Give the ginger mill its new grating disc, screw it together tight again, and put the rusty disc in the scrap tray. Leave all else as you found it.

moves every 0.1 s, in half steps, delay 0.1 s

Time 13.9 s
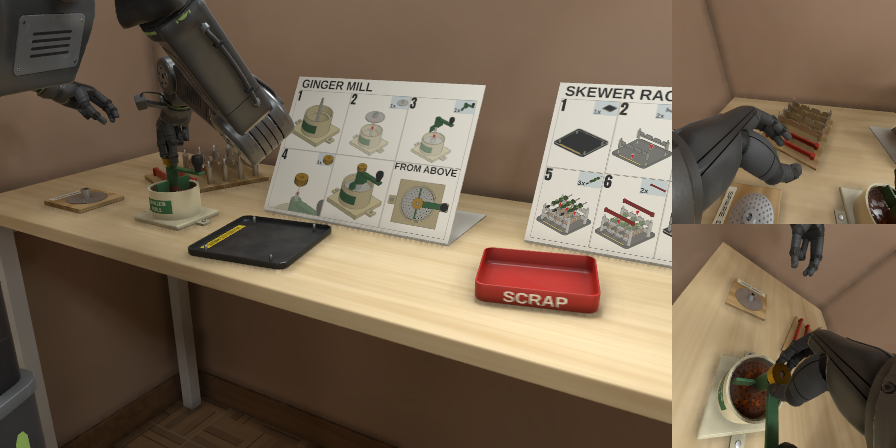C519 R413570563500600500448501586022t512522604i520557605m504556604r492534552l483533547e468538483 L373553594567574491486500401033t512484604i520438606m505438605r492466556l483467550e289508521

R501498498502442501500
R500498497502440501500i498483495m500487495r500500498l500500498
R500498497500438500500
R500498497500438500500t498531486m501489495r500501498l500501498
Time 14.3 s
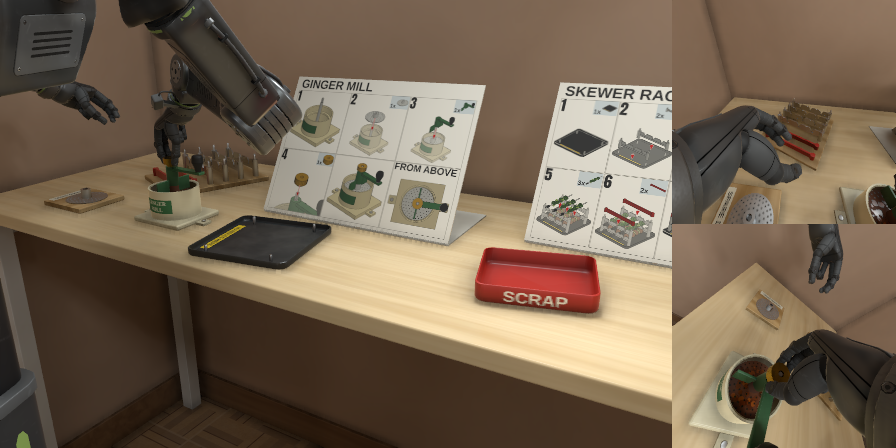C519 R414570563500600500425500566021t518522604i519557605m504554604r492533550l482533545e471534487 L373553594566574491486500401033t512484604i520438606m505438605r492466556l483467550e289508520

R500498497500438500500t495530487i499482494m501489495
R498498496500438500500
R498496496500440500500t490529488r500501499l500501499e495464539
R498496493500456500500
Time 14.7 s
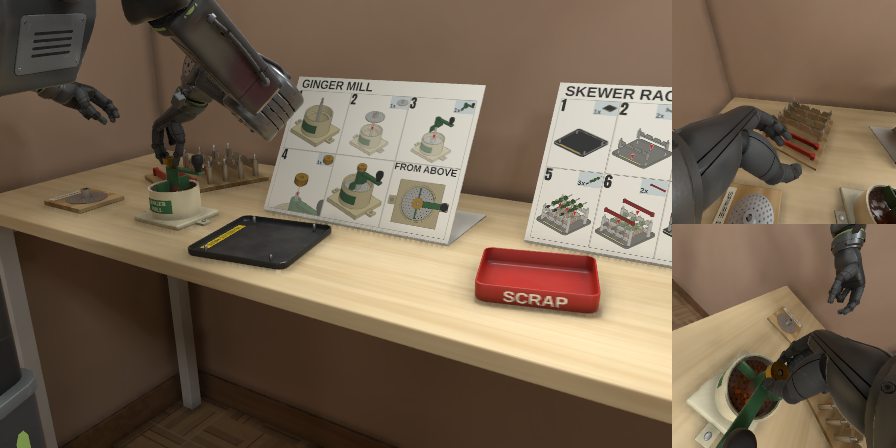C519 R414570563500600500407500538019t522523604i520558606m504553604r492534548l482534544e470530492 L373553594566574491486500401033t512484604i520438606m505438605r492466556l483467550e289508520

R499496494t489529487m501490496
hold
Ri497484495m500487495r499501499
hold
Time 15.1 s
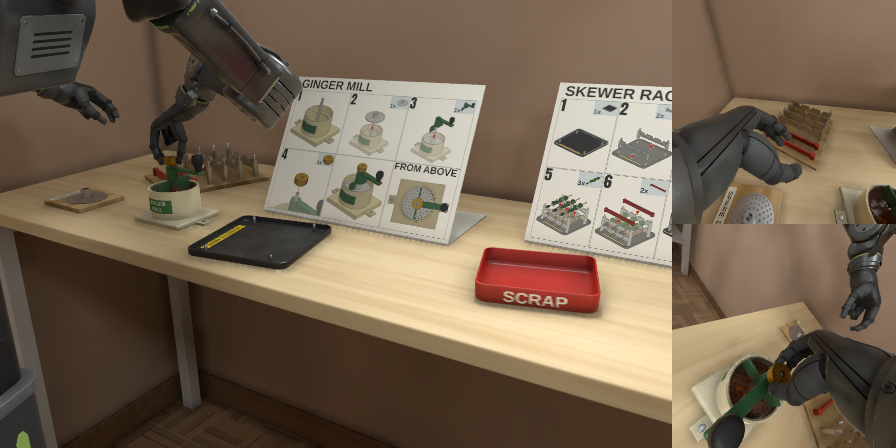C519 R413570562500600500403500524021t510523604i521556605m505557605r492535547l482535543e470528494 L373553593567574491486500401033t512484604i520438606m505438605r492466556l483467550e289509520

Rt502529488i497485495m500484493
R501500498500500500500
Rt504529488
R501500498
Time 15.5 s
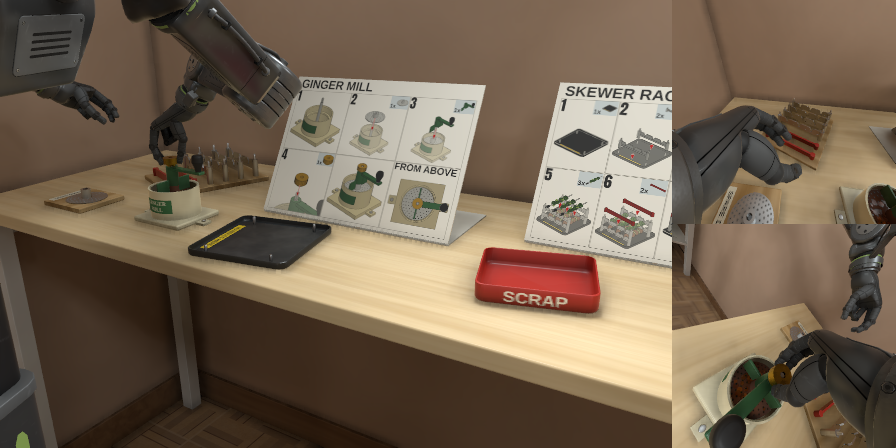C519 R413570562500600500403500523021t508523604i521556605m506557605r491536547l482535543e470528494 L373553594567574491486500401033t512484604i520438606m505438605r492466556l483467550e289509521

hold
R500498497500500500500t505530488
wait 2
Rt506530487
Rt506529488i497486495m499485494
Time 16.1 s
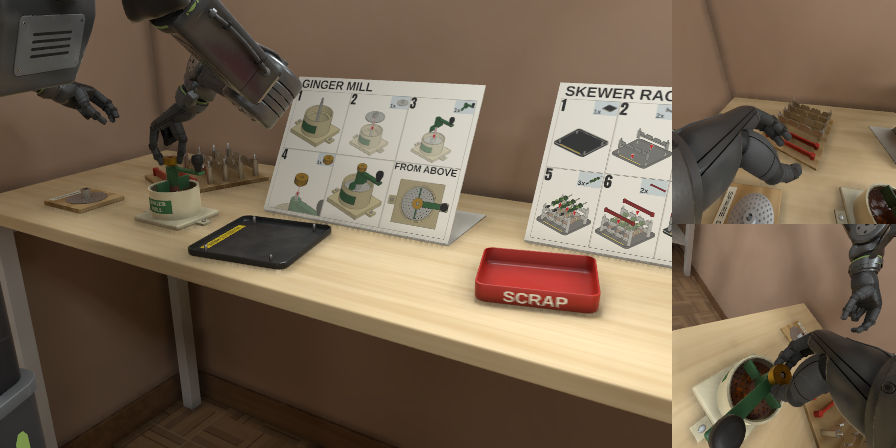C519 R413570562500600500403500523021t509522604i521555605m506557605r491536547l482535543e470528494 L373553594566574491486500401033t512484604i520438606m505438605r492466556l483467550e289509521

R501498498t503515496i498493498m499493497
R502498501t499500500i500501500m500499500
R503498502t499499500m501501500
Rt499499500i500502500m501502500
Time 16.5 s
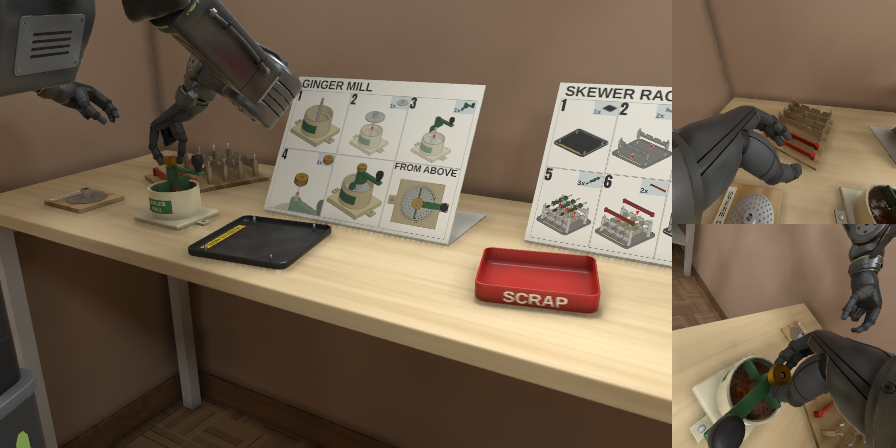C519 R413570562500600500403500523024t509520604i521557605m505557605r491536547l482535543e470528494 L373553594567574491486500401033t512484604i520438606m505438605r492466556l483467550e289509520

Rt500499500i500502500m500502500
Rt500497500i500503500m500503500
Rt501494500i499506500m500505500r500498502l501499502
Rt502495500i499504500m500504500r500499505l500499504
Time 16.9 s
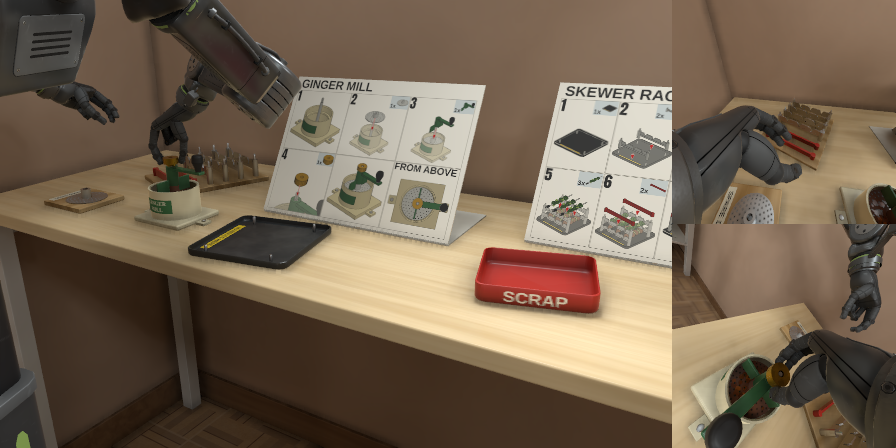C519 R414570563500600500403500523031t509517604i521561606m506561605r491535547l482534543e470527494 L373553594567574491486500401033t512484604i520438606m505438605r492466556l483467550e289509520

Rt503498500l501498505
Rr500500503l500499502
Rr500500502l500500501
Rl500500501
R501498498500510500500r500500502l500500502
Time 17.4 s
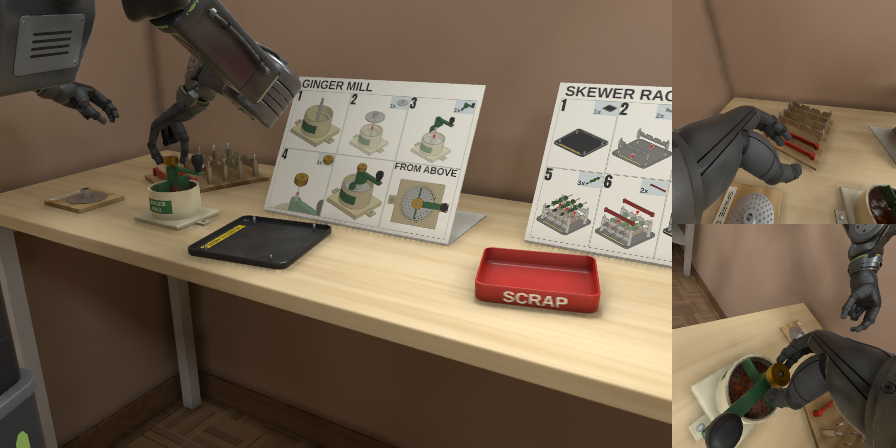C519 R414570563500600500403500523035t512515604i520563606m506563605r491534552l482533547e470527494 L373553594567574491486500401033t512484604i520438606m505438605r492466556l483467550e289509520

R501498498500526500500l501500502
R501498496500540500500r500500502
R501498496502546501500l501500501
R501498496502548501500
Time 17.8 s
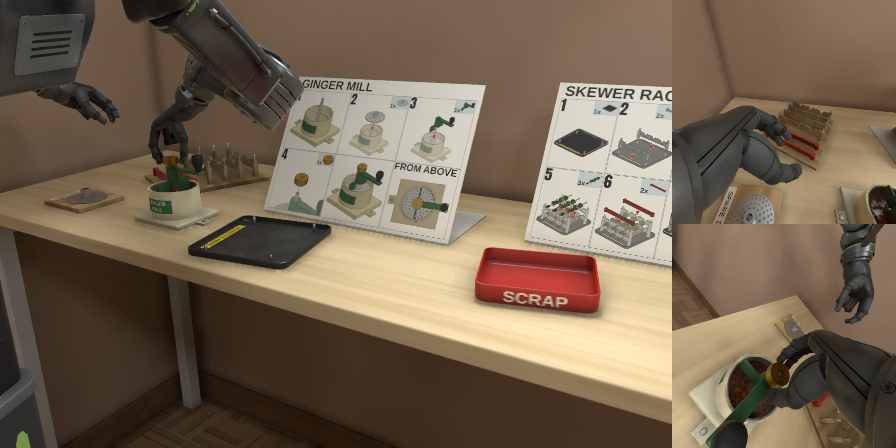C519 R414570563500600500408501539035t512515604i520563606m506563605r491534554l482533549e472529491 L373553594567574491486500401033t512484604i520438606m505438605r492466556l483467550e289509520

R502498497502550501500r500500501
R502500497500550500500
R501498498500552500500
R501498498500552500500
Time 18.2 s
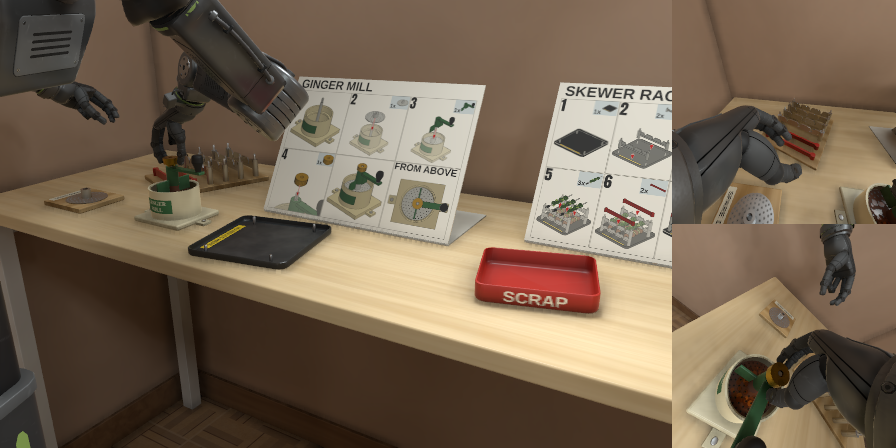C519 R414570563500600499422500563035t512515604i520563606m506563605r491534555l482533550e473532488 L373553594567574491486500401033t512484604i520438606m505438605r492466556l483467550e289509520

R501498498502550501500
R501500496502550501500
R502498497501550498500
R502498497500542500500
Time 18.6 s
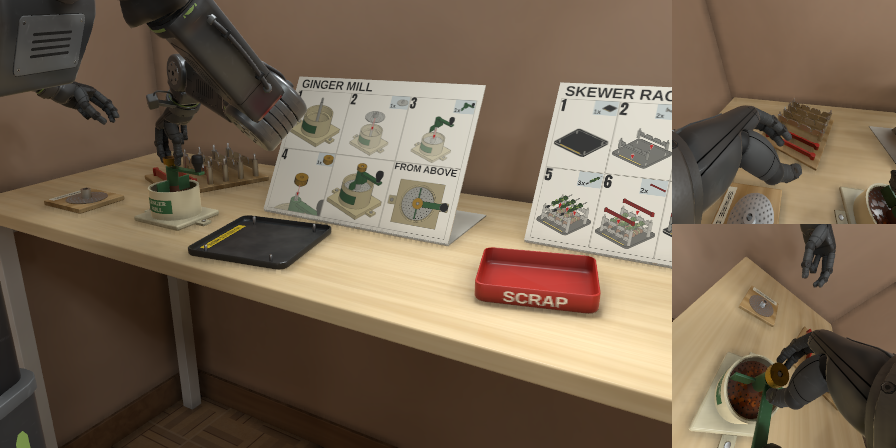C519 R414570563500600500442500582035t512515604i520563606m506563605r491534555l482533550e472535485 L373553594567574491486500401033t512484604i520438606m505438605r492466556l483467550e289509520

hold
hold
hold
hold
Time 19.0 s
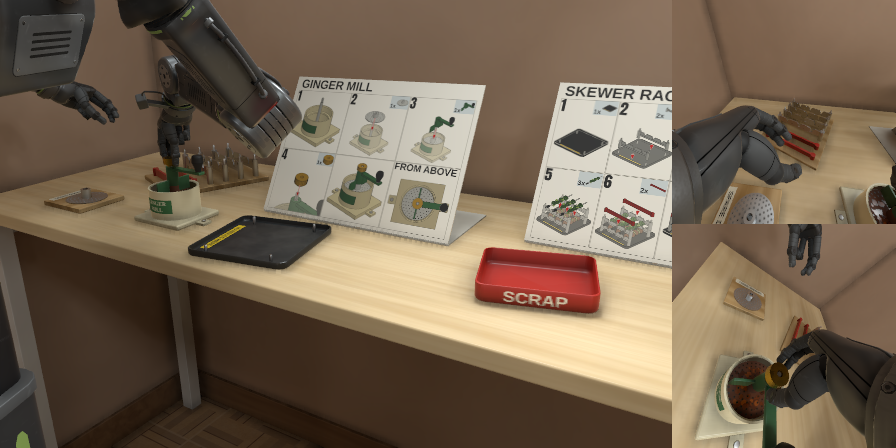C519 R414570563500600500452500588035t512515604i520563606m506563605r491534555l482533550e471537484 L373553594567574491486500401033t512484604i520438606m505438605r492466556l483467550e289509521

hold
hold
hold
R501500496
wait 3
R500498497501500498500t501503500i499496500m500496500
Rt501509500i499490500m500491500
Rt500512500i500487500m500488500
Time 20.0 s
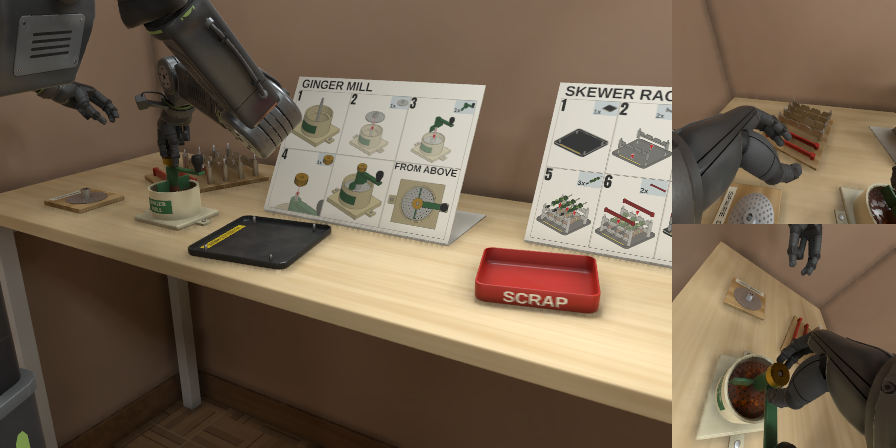C519 R414570563500600500452500588032t512517604i520561606m506561605r491534555l482533550e470537484 L373553594567574491486500401033t512484604i520438606m505438605r492466556l483467550e289509520

Rt500511500i500494500m500494500
Rt500501499m499499499
Rt501514496i498491497m499494497r500500499l500500499
Rt503525491i498485495m499488495r500500498l500500498
R502498497500496500500t504533486i497481493m499485493
